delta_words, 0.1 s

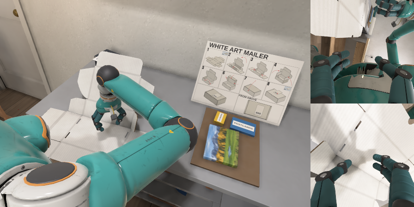R -148 625 570, -8 100 5, -90 -5 -43, 50, tips 0 -34 146, 12 33 147, -12 33 146. L -388 623 432, 95 19 -24, 22 -97 11, 60, tips 0 39 145, 12 -38 147, -12 -38 147. Base. Camera 1503, 3 67 75, 100 -5 0

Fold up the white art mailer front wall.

R left 3 down 23 away 15 tipnear 1 cw 2 tipright 1 close 1t500500499i500500500m500500500 L left 2 down 18 near 8 tipaway 7 cw 4 tipright 3 open 1t500500500i500500500m500499500 B500500500
